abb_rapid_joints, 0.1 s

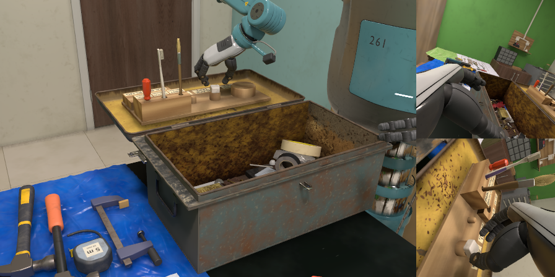R joints 96 55 -104 131 51 -115 97, 391 -337 958, -27 -40 -87, 83 -55 -1, 34, tips 16 22 124, 21 71 125, 4 71 126. L joints -9 27 13 134 81 -58 28, 377 159 1005, 1 -92 -39, -99 4 -12, 96, tips 15 12 123, 21 -106 124, 4 -106 125. Torso joints 308. Base. Camera 1089 452 1321, -58 -68 -45, -77 64 2
T_ROB_R: MoveAbsJ [96.1,54.9,-104.5,130.7,51.4,-115.1,96.8], vmax, fine, tool0;
T_ROB_R: g_MoveTo 34.1;
T_ROB_R: Set_thumb [15.5,22.3,124.4];
T_ROB_R: Set_index [21.1,71.3,125.5];
T_ROB_R: Set_middle [3.8,71.4,125.6];
T_ROB_L: MoveAbsJ [-8.7,27.1,13.0,134.3,81.3,-57.5,28.0], vmax, fine, tool0;
T_ROB_L: g_MoveTo 96.0;
T_ROB_L: Set_thumb [15.1,11.9,123.1];
T_ROB_L: Set_index [21.2,-105.6,124.3];
T_ROB_L: Set_middle [4.1,-106.2,125.3];
Set_torso [307.7];
Set_base [0.0,0.0,0.0];

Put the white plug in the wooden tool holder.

T_ROB_R: MoveAbsJ [96.7,54.9,-105.1,130.8,51.7,-114.8,97.1], vmax, fine, tool0;
T_ROB_R: g_MoveTo 34.4;
T_ROB_R: Set_thumb [15.6,22.0,124.4];
T_ROB_R: Set_index [21.1,71.4,125.5];
T_ROB_R: Set_middle [3.8,70.9,125.6];
T_ROB_L: MoveAbsJ [-8.6,27.1,13.0,134.4,81.3,-57.6,28.1], vmax, fine, tool0;
Set_base [0.1,-0.1,0.0];
